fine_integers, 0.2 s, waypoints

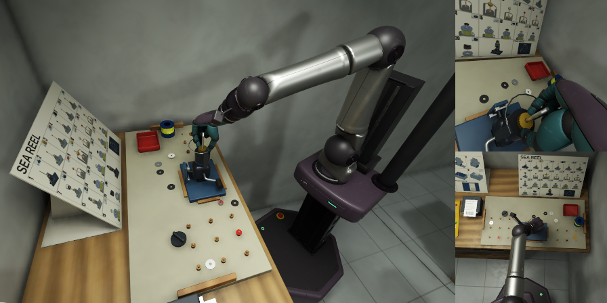R 490 -230 1029, 7 1 -100, 33 -94 2, 11, tips 12 29 123, 15 66 125, 7 44 64, -10 41 58, -22 40 53. Base. Camera 809 232 1484, -52 -57 -64, -79 61 9
49001,-23007,102922,30904,5271,1126,1079,1249,2915,12349,1520,6603,12485,667,4385,6446,-958,4095,5774,-2163,3970,5252,0,0,0

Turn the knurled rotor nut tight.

49159,-23129,102922,28403,13695,1196,1174,1364,2924,12341,1574,6735,12485,665,4381,6471,-962,4102,5831,-2103,4002,5233,-10,35,-1
